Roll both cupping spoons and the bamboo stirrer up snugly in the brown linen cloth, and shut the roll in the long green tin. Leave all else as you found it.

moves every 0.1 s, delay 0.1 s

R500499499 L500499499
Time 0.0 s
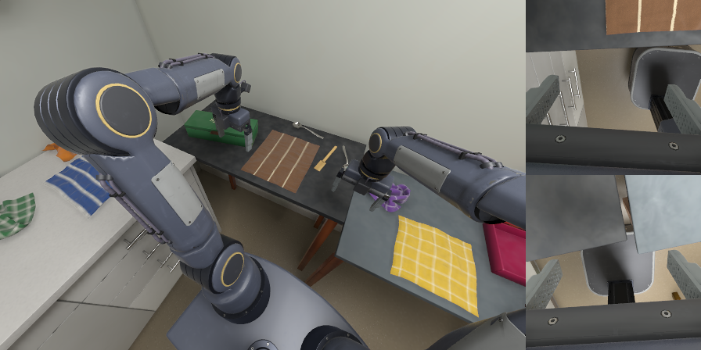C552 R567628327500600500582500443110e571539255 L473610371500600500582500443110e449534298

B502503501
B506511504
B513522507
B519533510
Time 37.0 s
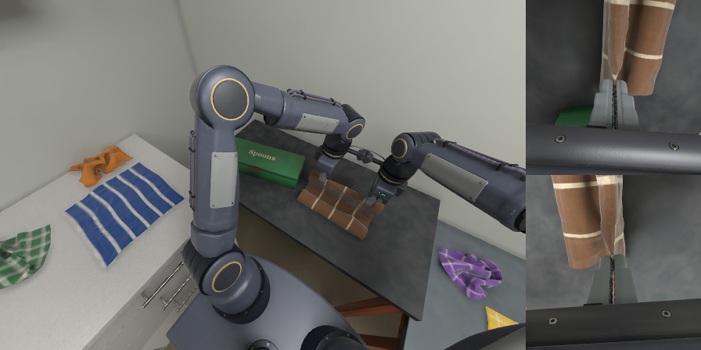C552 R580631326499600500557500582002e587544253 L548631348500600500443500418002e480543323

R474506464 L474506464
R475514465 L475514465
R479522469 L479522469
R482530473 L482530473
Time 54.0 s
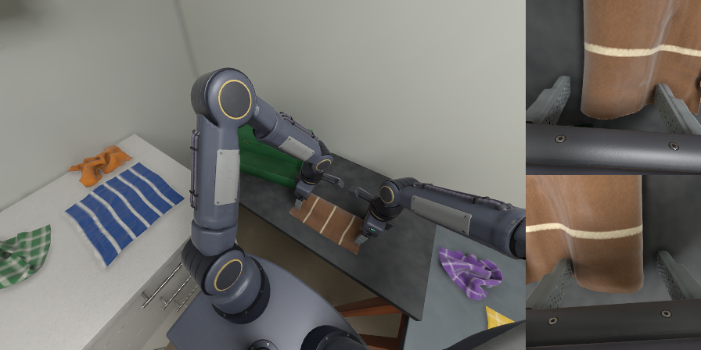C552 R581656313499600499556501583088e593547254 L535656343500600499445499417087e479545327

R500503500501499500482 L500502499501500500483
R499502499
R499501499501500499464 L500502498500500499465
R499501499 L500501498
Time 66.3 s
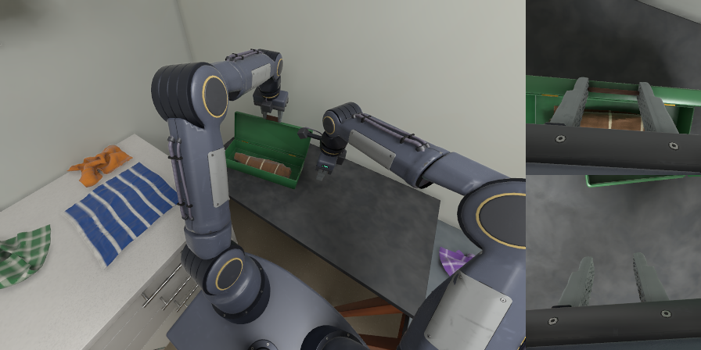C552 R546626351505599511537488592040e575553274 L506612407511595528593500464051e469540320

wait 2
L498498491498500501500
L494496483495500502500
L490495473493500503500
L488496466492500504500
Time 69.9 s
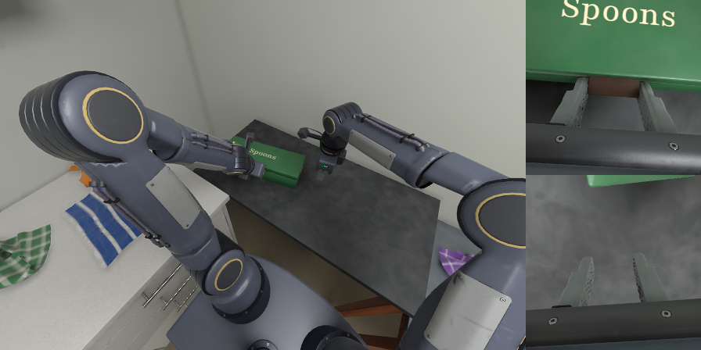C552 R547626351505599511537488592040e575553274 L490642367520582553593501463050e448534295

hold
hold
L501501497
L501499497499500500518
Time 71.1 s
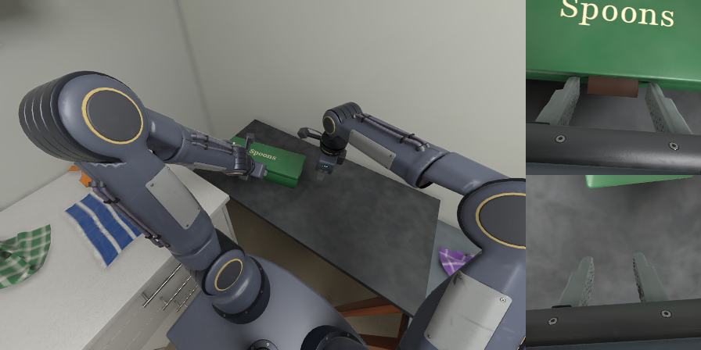C552 R547626351505599511537488592040e575553274 L490642366521582553593500463068e447534295

L495481487
L493475481
L491472475
L490473473e459519462
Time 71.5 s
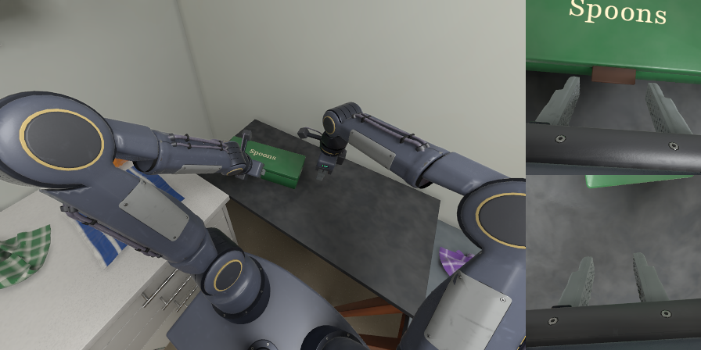C552 R547626351505599511537488592040e575553274 L488636362521582553593500464068e438535284

L492478478
L495486485
L498493492
hold
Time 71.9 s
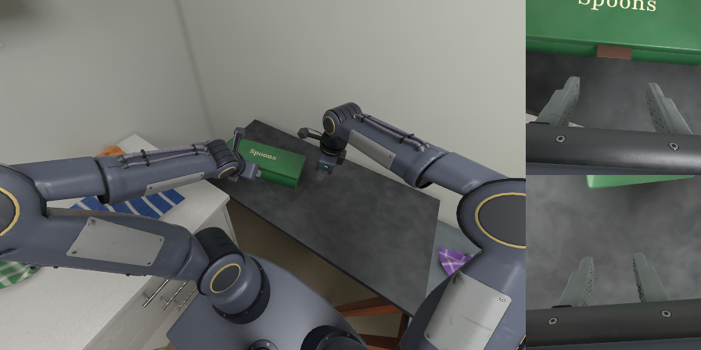C552 R547626351505599511537488592040e575553275 L485626353521582553593500463068e424542271

hold
hold
hold
hold
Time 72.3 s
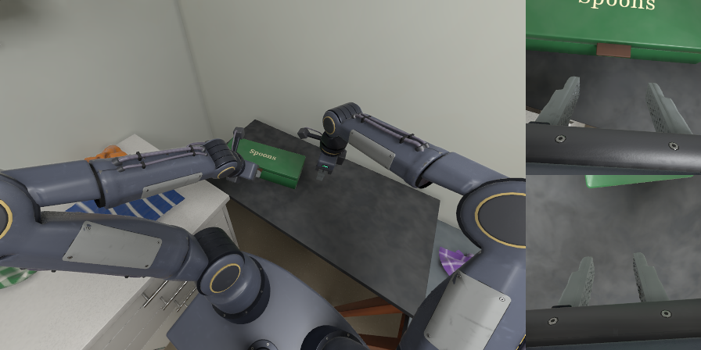C552 R547627351505599511537488592040e575553275 L485625352521582553593500463068e423543270

hold
hold
hold
hold
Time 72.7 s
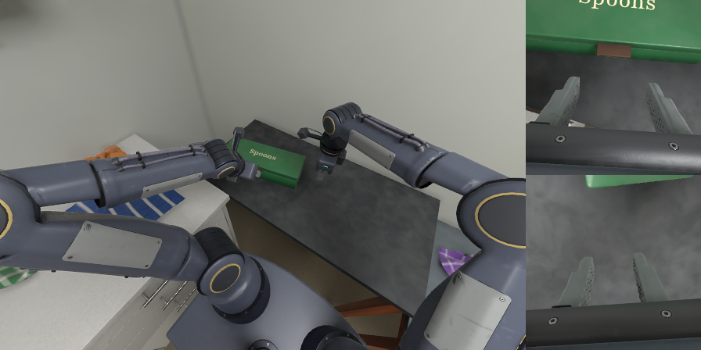C552 R547627351505599511537488592040e575553274 L485625352521582553593500463068e424543270

done
